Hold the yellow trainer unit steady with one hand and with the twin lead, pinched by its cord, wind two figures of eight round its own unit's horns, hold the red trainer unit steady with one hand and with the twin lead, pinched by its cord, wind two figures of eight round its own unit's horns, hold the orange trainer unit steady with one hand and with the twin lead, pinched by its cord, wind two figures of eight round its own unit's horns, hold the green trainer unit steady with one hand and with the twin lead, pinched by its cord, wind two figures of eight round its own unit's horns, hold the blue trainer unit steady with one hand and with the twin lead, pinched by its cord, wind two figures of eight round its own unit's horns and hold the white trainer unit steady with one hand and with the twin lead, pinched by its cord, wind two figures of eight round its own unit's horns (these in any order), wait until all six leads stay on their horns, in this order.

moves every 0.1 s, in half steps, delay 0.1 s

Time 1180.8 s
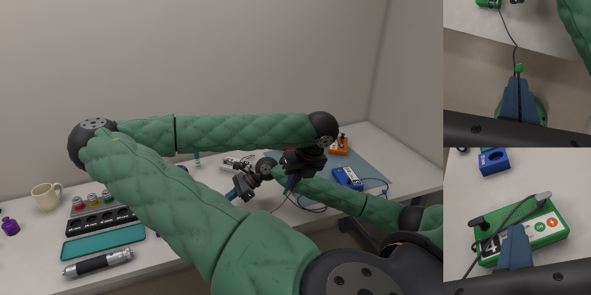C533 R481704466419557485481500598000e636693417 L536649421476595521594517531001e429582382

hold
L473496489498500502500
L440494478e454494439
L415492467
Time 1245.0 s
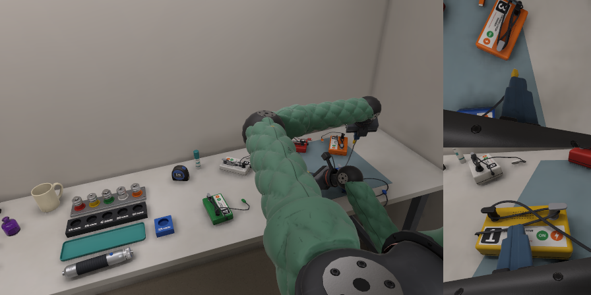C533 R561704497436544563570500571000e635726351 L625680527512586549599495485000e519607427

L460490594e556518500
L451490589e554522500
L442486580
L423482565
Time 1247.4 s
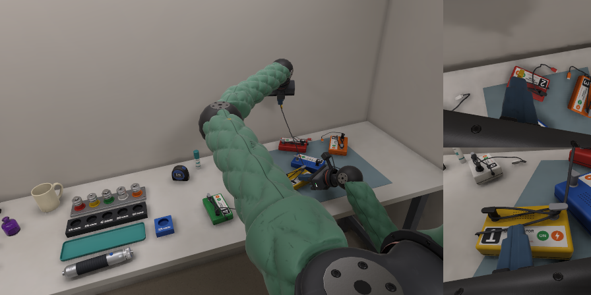C533 R561704497436544563570500571000e635726351 L551651564507586551599499488000e491596422

L500496498
hold
hold
hold
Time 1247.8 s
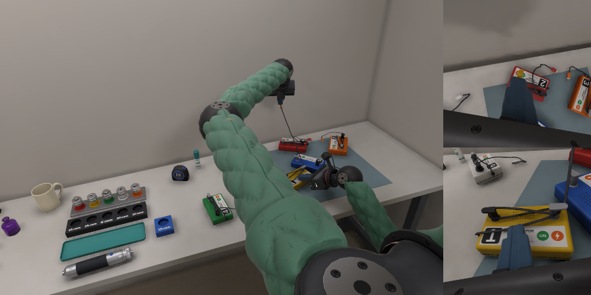C533 R561704497436544563570500571000e635726351 L551651564507586551599499488000e491596422

hold
hold
hold
hold
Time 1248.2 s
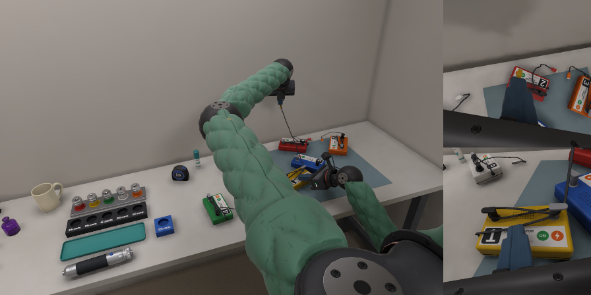C533 R561704497436544563570500571000e635726351 L551651564507586551599499488000e491596422

hold
L497480472
Re497500510 L496460443500498500500e455476485
L494444423e436466477
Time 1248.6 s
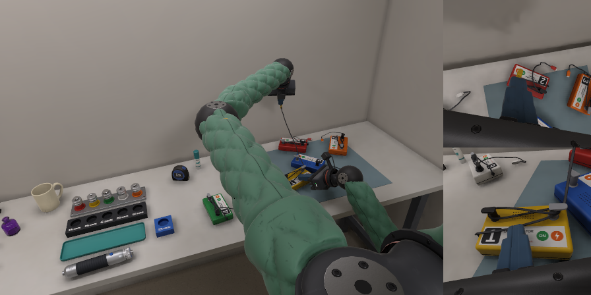C533 R561704497436544563570500571000e635726351 L550649561507586551599499488000e489595421

L497436411498500500500e433462471
L495436409
L495438409498500502500
L490454404
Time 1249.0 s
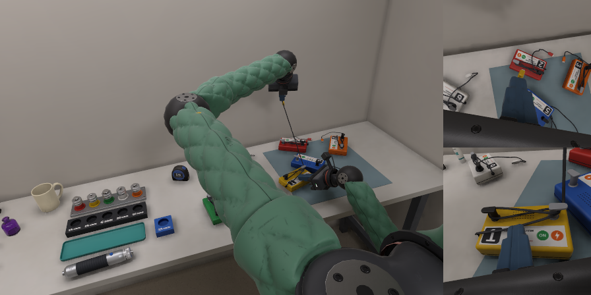C533 R561704497436544563570500571000e635726351 L549636543507586551599499489000e472586415

L484472398e432484459
L479482393498498500500e430486455
L475488391e432490453
L475494391e436494453
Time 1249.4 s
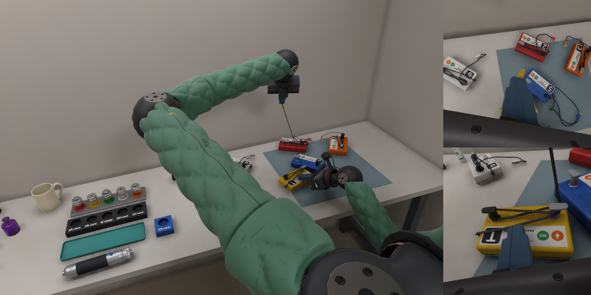C533 R561704497436544563570500571000e635726351 L545631522505586550599500490000e456580405

L477498391
L485510392498500502500
L489526394
L492536397
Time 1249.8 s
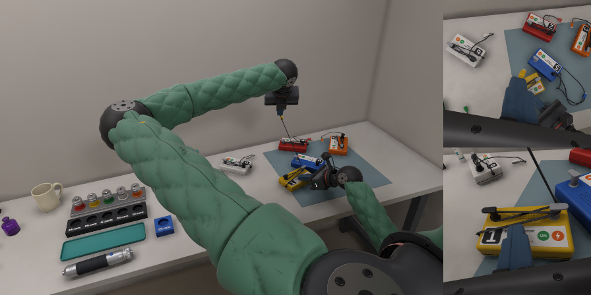C533 R561704497436544563570499571000e635726351 L541633500505586550599500490000e442579394

L492540399e460518462
L492546401496500500500e462518462
L489550406
L480562416498498502500
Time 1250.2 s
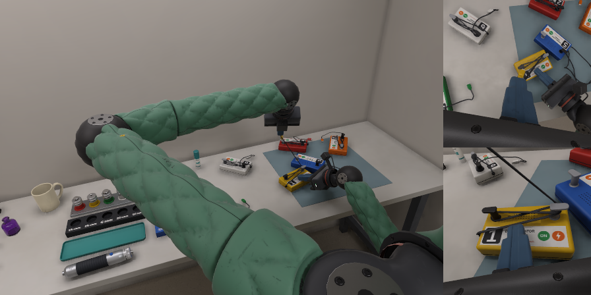C533 R561704497436544563570499571000e635726351 L538642479505587549599500490000e432581385

L473572427
L472580437
L476588443498500502500
L479592450
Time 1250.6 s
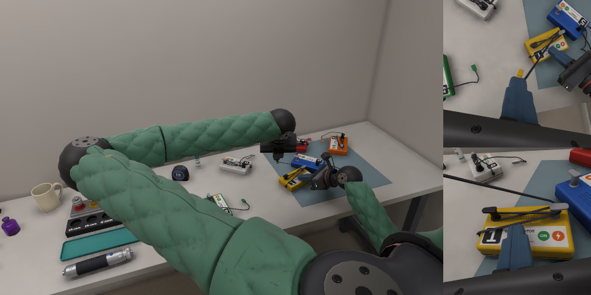C533 R561704497436544563570500571000e635726351 L533656466504587549600501491000e424590376

L486594458498498500500e486546480
L489602467e493552487
L492600475498500502500
L492604481
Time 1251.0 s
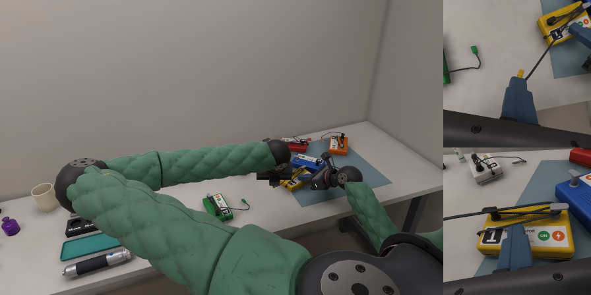C533 R561704497436544563570499571000e635726351 L529679457503588548600501492000e421600372

L493598487
L495584489
L497566490
L501534494
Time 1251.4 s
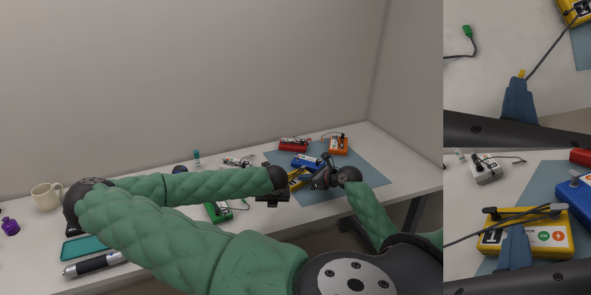C533 R561704497436544563570500571000e635726351 L527699454503588548600502492000e421611370

hold
L502496500
hold
hold
